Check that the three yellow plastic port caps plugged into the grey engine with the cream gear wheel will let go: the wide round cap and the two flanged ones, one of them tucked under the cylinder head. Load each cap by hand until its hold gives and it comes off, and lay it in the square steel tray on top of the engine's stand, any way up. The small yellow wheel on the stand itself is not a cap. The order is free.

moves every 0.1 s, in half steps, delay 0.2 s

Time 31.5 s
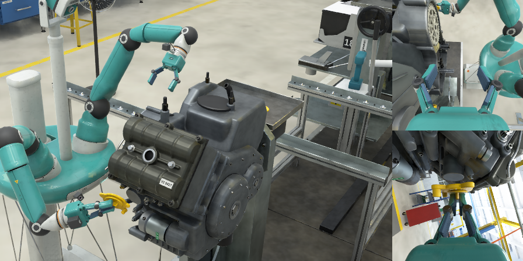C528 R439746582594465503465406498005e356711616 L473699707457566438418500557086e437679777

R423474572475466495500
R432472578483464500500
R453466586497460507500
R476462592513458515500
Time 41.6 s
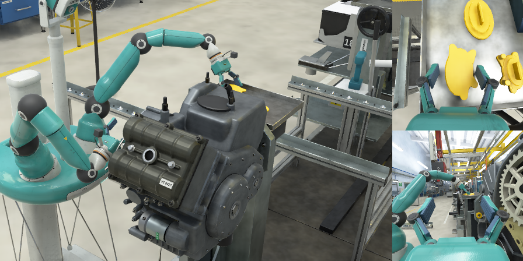C528 R444724675551454573582501443096e373692638 L548729775551574457435500424078e446688792

L456428511
L445428511500500500513
L439428513
L439430513500500500505
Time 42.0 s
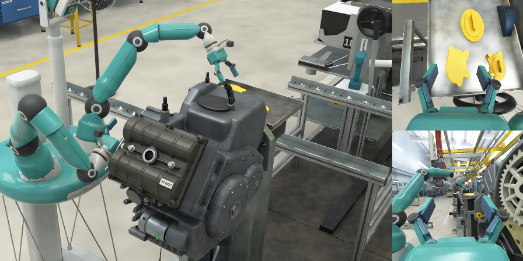C528 R444724675551454573582501443096e373692638 L542716777551574457435500424086e441684792

L451444510
L466460507
L483478504
L494492502
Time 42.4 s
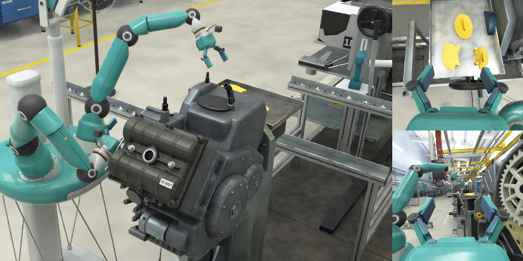C528 R444724675551454573582501443096e373692638 L528701780552574457435501424096e430679793

hold
hold
hold
hold
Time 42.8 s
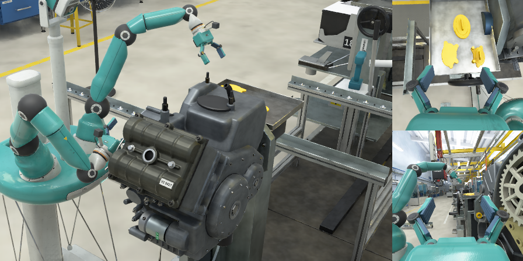C528 R444724675551454573582501443096e373692638 L527700780551574457435501424096e430679793

hold
hold
hold
hold
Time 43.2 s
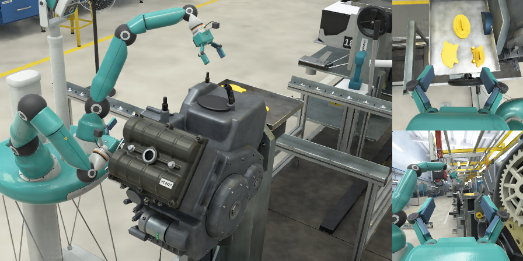C528 R444724675551454573582501443096e373692638 L527700780551574457435500424096e430679793

hold
hold
hold
hold
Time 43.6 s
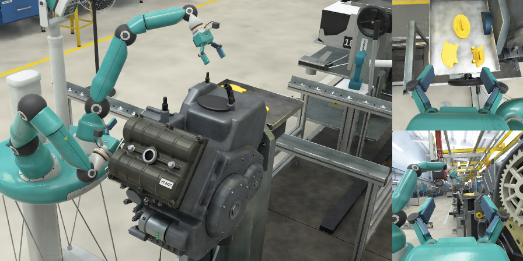C528 R444724675551454573582501443096e373692638 L527700780551574457435500424096e430679793

done
